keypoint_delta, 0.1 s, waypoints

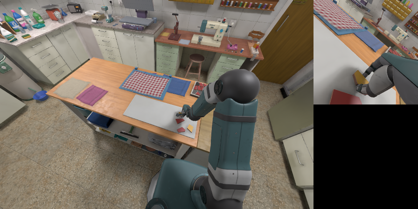R 202 748 467, -12 99 6, 21 -4 98, 11, tips 15 28 125, 16 65 126, 6 44 69. Base. Head 19 53. Camera 772, 0 80 60, 100 0 0

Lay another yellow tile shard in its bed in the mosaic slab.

R518505487463491535467492510t501505499i501495499m500500500 B500500500 E499499
